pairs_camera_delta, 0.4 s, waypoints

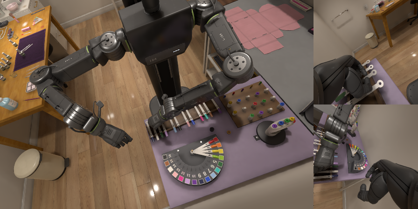R -130 138 648, 20 47 86, 89 28 -36, 10, tips 15 23 91, 15 56 91, 5 37 62, -8 34 55, -18 32 50. L -3 95 866, 14 32 94, 92 -39 -1, 0, tips 15 -29 90, 15 -47 92, 5 -36 59, -8 -34 52, -18 -33 48. Base. Camera 809, -20 -47 -86

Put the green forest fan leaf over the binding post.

R: position x=+0 y=+0 z=+0 grip=+1 thumb thumb_x=+0 thumb_y=+0 thumb_z=+0 index index_x=+0 index_y=+0 index_z=+0 middle middle_x=-1 middle_y=+0 middle_z=+0 ring ring_x=+0 ring_y=+0 ring_z=+0 little little_x=+0 little_y=+0 little_z=+0 | L: position x=-1 y=-13 z=-37 rotation rx=-0.2 ry=-0.6 rz=-1.1 grip=-1 thumb thumb_x=+1 thumb_y=-2 thumb_z=-1 index index_x=+0 index_y=+1 index_z=+0 middle middle_x=+0 middle_y=+0 middle_z=+0 ring ring_x=+0 ring_y=+0 ring_z=+0 little little_x=+0 little_y=+0 little_z=+0 | base forward=+0 left=+0 turn_left=+0.0
